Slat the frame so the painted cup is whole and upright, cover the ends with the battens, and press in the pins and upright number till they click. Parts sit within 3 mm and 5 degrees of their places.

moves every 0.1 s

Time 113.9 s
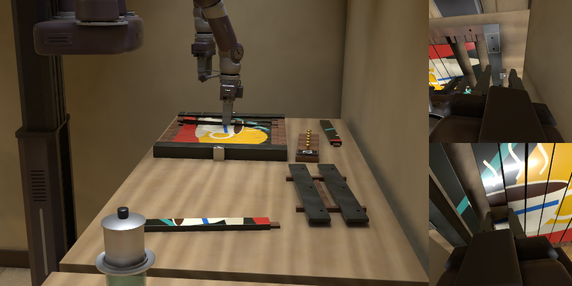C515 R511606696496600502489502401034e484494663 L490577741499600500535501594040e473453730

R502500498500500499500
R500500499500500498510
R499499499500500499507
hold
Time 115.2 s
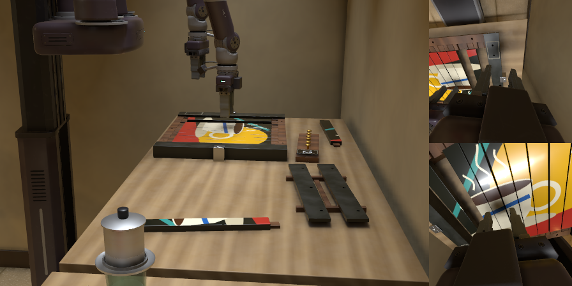C515 R510597682501600502468502405042e485479659 L484576742499600499536501593040e470451731

R494499439499528500500
R494500438499528500500
R493500438500528501500
R492499438500528501500
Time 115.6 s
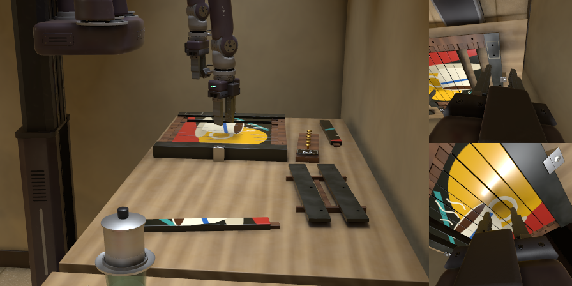C515 R508597655501600502431502427044e492472647 L484576742499600499536501593040e470451731

R493499440499527500500
R494500440499527500500
R493501439500527500500
R491501438501528500500
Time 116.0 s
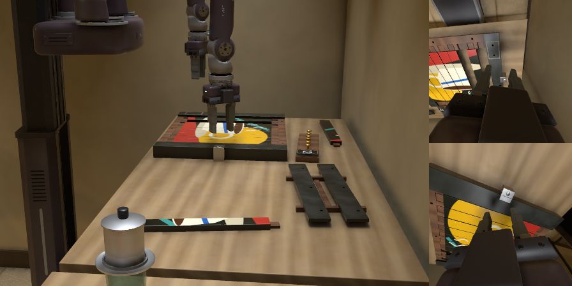C515 R505597629502600501408502461044e497470629 L484576742499600499536501593040e470451731

R491500438501528501500
R493500437500528501503
R494500437499529500500
R495500438499529500500
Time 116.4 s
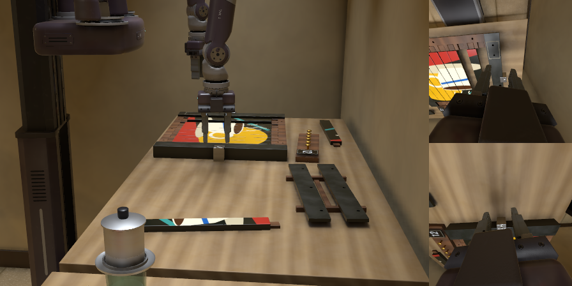C515 R502597601501600502400501503047e501470604 L484576742499600499536501593040e470451732

R494500438499528500500
R494500439499528500500
R494500438499529501500
R495500438499528501500
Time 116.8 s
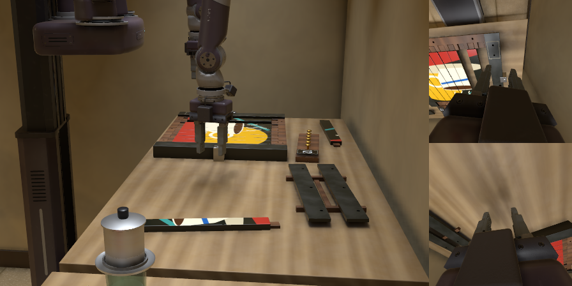C515 R499597575501600502410500544047e496470578 L484576742499600500536501593040e470451732

R496500438499528500500
R497499437499528500500e475503458 Le501500500
R497499436499529500500
R497499436500529500503
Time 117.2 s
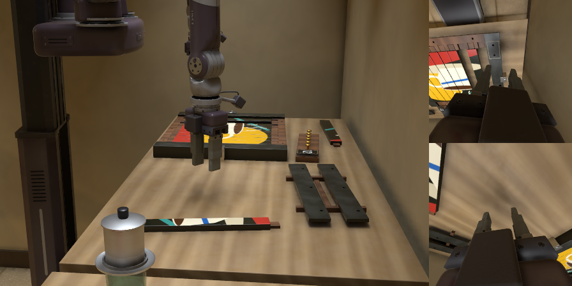C515 R496598548501600500437500578049e487472558 L484576742499600500536501593040e470451732

R496499437501528499500
R494500438500527500500
R494500439499527500500e482512471 Le499500500
R494501443499526500500
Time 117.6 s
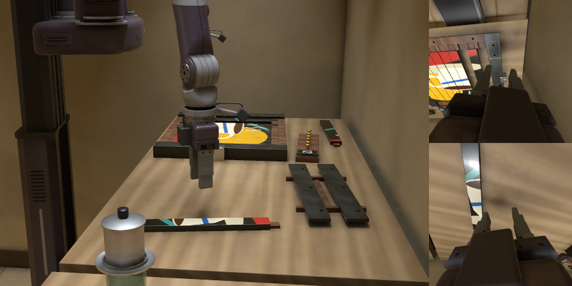C515 R493598521501600501473499596050e477476544 L484576742499600500536501593040e470451731

R495504451499522500500
R496507462499517501500
R497508476498511501500
R498509489498505500500
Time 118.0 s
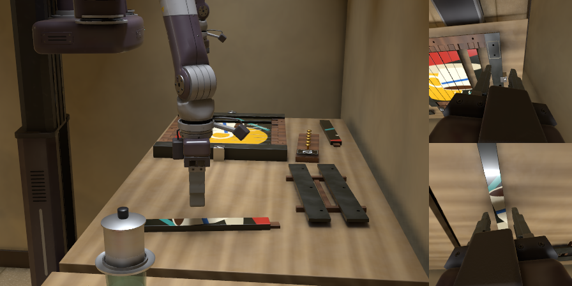C515 R492601507500600500495500600050e472484538 L484576741499600500536501593040e470451731

R499505496499502499500
hold
hold
hold
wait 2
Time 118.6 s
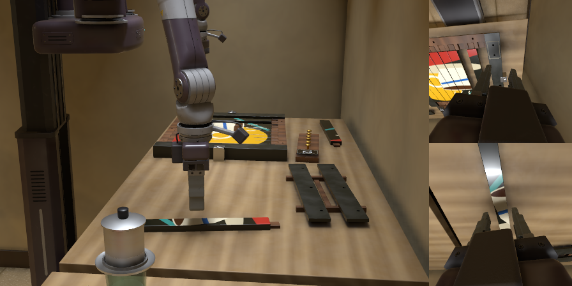C515 R492602506501600500496500600050e471486538 L484576742499600500536501593040e470451731

R500499502
hold
hold
hold
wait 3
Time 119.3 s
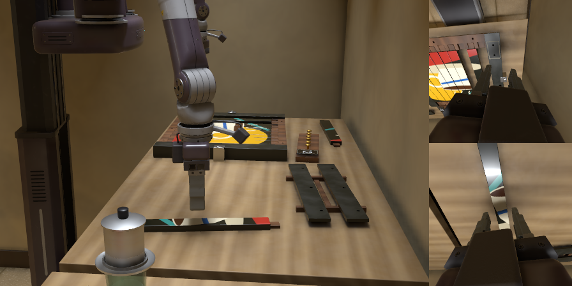C515 R492602507501600500496500600050e471486538 L484576742499600500536501593040e470451731

R499506501500500500492
R499514501
R499518500
R499518500499500500500
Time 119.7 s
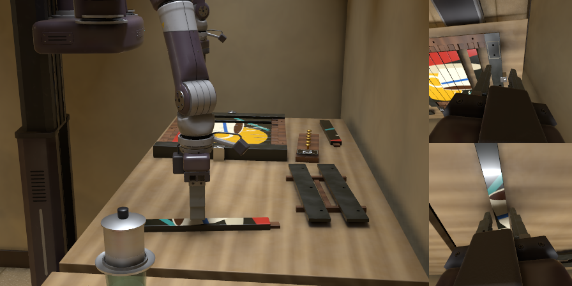C515 R492609507501600500496500600042e472491538 L484576742499600500536501593040e470451731

R499515501
R499511501
R499506500
R499502501
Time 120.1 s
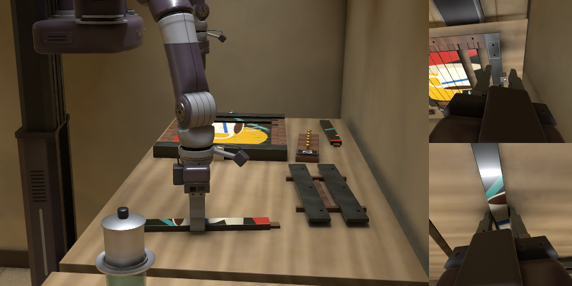C515 R492614507501600499496501600042e472497538 L484576742499600500536501593040e470451731

hold
R499499501500500500460
R499499500500500500460
R499499500500500500467
hold
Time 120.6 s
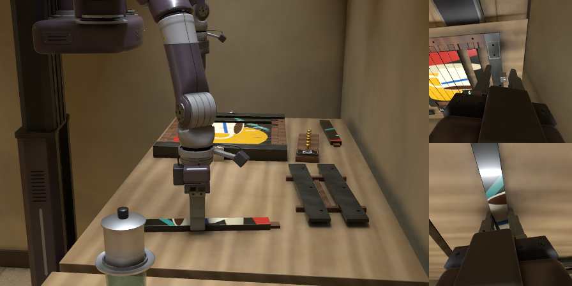C515 R492614507501600499496501600034e472497538 L484576742499600500536501593040e470451731

hold
hold
R499492501 L494499502500501499500
R499484501 L488498503
R499470503500499500500 L487498504
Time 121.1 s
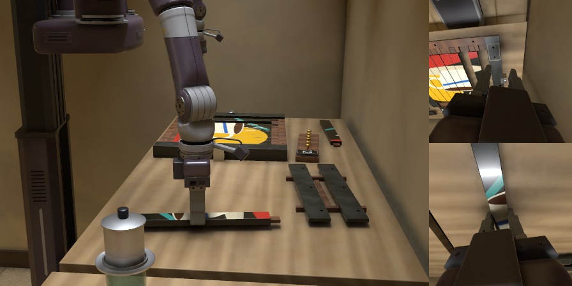C515 R492609507501600499496501600034e472494538 L481576742500600500537500593040e468451732

R499459508500497500500 L489498504
R501454522500491500500 L493498503
R502456537501485501500
R503469550501479501500 L499500501
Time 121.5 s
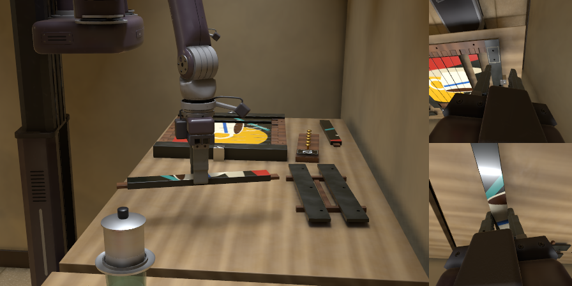C515 R493591518501600498479502598034e474473542 L479575743500600500537500593040e466450733

R504483559501475500500
R504492563501473500500
R504496563501473501500
R503497563501473501500
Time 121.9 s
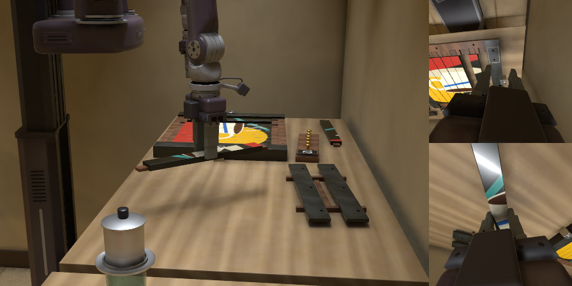C515 R496588545500600499442501582034e482464555 L479575743500600500537500593040e466450733

R503497563501473500500
R503497564501472500500
R503497564501472500500
R504498563500473500500
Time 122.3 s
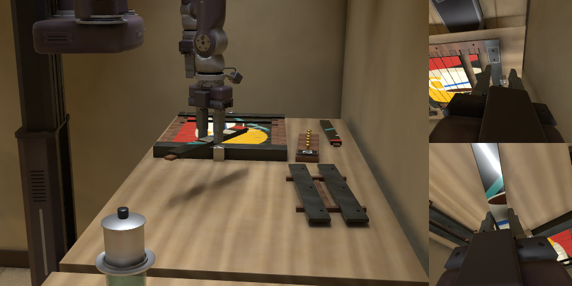C515 R499587573501600499414501551034e492461573 L479575743500600500537500593040e466450733

R504498562500473500500
R503498563501472500500
R503497562501472500500
R504497562501472500500
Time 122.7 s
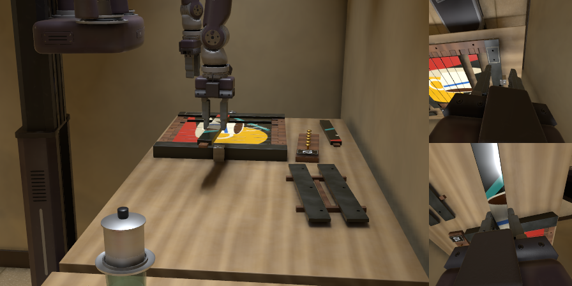C515 R502586600501600499401501512034e498460598 L479575743500600500537500593040e466450733

R504498562501473500500
R504498561501473500500
R505497560501473500500
R505497561501472500500
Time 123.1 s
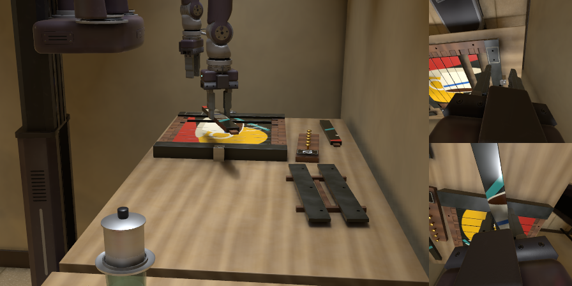C515 R505585628500600500404500471034e496459622 L479575743500600500537500593040e466450733

R505498562500472500500
R505498562500472500500
R504498562501473500500
R504498563501473500500
